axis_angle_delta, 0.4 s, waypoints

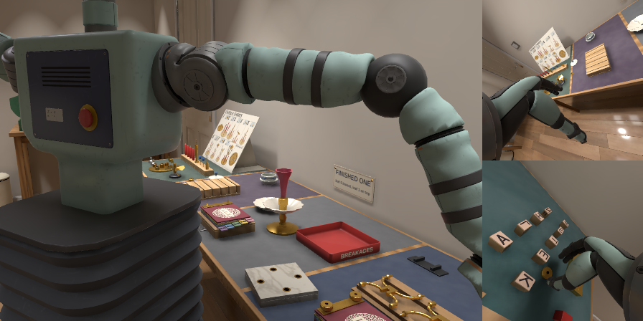R -49 -782 853, 0 0 -100, -63 -78 0, 41, tips 13 13 105, 17 67 105, 4 66 105. L 377 413 1105, 0 0 -100, -100 0 0, 81, tips 13 10 103, 18 -89 104, 3 -90 105. Base. Camera -559 -637 1289, 85 48 -23, 50 -87 0

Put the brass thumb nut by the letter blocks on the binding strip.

right position: -0.1 0.0 -2.6; gripper: 4.2; thumb: 0.0 0.0 0.0; index: 0.0 0.0 0.0; middle: 0.0 0.0 0.0
left position: 0.0 0.0 0.0
base: 0.0 0.0 0.0
